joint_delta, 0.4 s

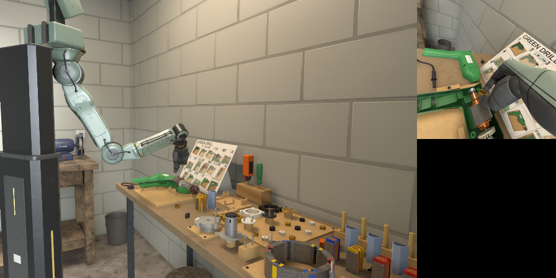R joints 47 21 92 39 -98 -48, 540 -279 117, -1 18 -98, 96 27 4, 3, tips 20 41 148, 21 72 150, 8 54 76, -14 51 67. Torso joints 755. Base. Camera -816 -1155 431, 89 44 -9, 45 -89 1

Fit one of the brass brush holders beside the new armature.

R485572383527438354498t501510497i502490497m500499501r500500500 B500500500
